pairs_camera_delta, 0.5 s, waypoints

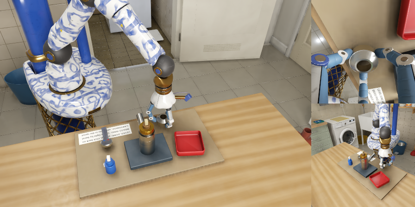R 30 61 1048, 2 74 68, -53 58 -62, 47, tips 0 -31 146, 28 17 146, -27 16 146. Camera 781, -1 -75 -67

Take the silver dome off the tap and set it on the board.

position x=+0 y=+9 z=+8 rotation rx=-0.1 ry=+0.2 rz=-0.2 grip=-1 thumb thumb_x=+0 thumb_y=-2 thumb_z=+0 index index_x=+1 index_y=+0 index_z=+0 middle middle_x=-1 middle_y=+0 middle_z=+0
